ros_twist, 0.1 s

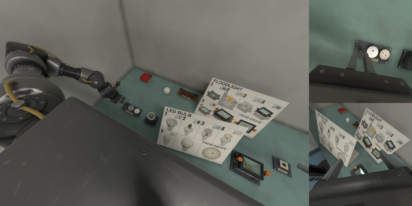R 395 -418 373, 50 57 -65, 85 -48 23, 110. L 378 458 94, 30 0 -96, 0 -100 0, 19. Base. Head 29 57. Camera 111 33 753, 47 26 -84, 48 -88 0

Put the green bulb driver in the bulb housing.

right_twist: {linear: {x: 0.000, y: 0.000, z: 0.000}, angular: {x: 0.00, y: 0.00, z: 0.00}}
right_gripper: {position: 0.110}
left_twist: {linear: {x: 0.021, y: -0.012, z: -0.076}, angular: {x: -0.04, y: -0.01, z: 0.00}}
left_gripper: {position: 0.017}
cmd_vel: {linear: {x: 0.000, y: 0.000}, angular: {z: 0.00}}
head: {pan: 0.00, tilt: 0.00}
